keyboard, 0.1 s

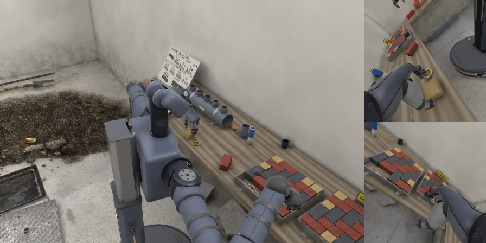R 398 863 688, 0 100 1, 83 0 55, 55, tips 15 12 125, 24 82 125, 6 81 126, -10 40 66, -22 39 60. L 69 1032 1419, -1 100 -1, -52 0 85, 66, tips 15 -6 125, 23 -87 125, 6 -88 125, -10 -40 66, -21 -39 59. Base. Camera 1875, 1 56 83, 100 -2 0

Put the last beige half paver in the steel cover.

L> f5
